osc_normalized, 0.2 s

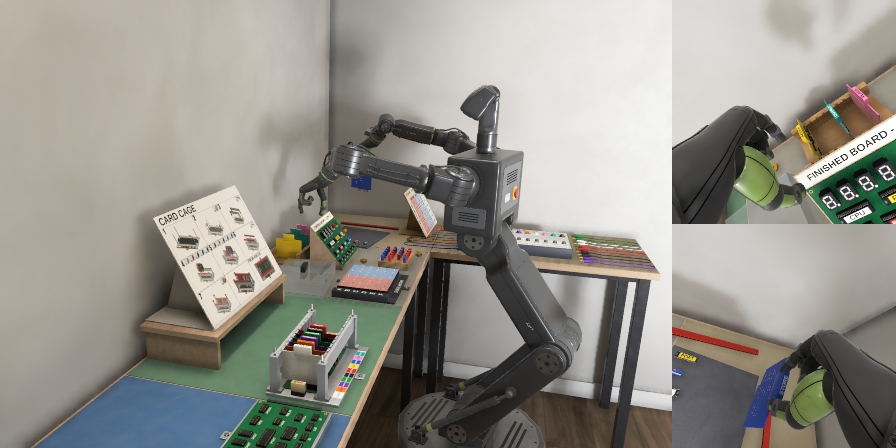R 641 -299 288, 1 0 -100, 99 -10 0, 20, tips 13 22 124, 14 70 125, 6 45 63, -10 43 56, -22 42 51. L 589 156 203, 3 0 -100, -97 -24 -3, 39, tips 15 -9 124, 15 -83 125, 7 -43 74, -10 -40 66, -22 -39 60. Base. Camera -537 1845 702, 50 -83 -26, -85 -52 2

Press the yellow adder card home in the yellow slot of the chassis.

[0.005, -0.007, -0.005, 0.000, 0.000, 0.000, 0.89, 0.000, 0.000, 0.000, 0.000, 0.000, 0.000, 0.000, 0.000, 0.000, 0.000, 0.000, 0.000, 0.000, 0.000, 0.000, 0.005, -0.006, -0.002, 0.000, 0.000, 0.000, 0.19, 0.000, 0.000, 0.000, 0.000, 0.000, 0.000, 0.000, 0.000, 0.000, 0.000, 0.000, 0.000, 0.000, 0.000, 0.000, 0.000, 0.002, 0.000]
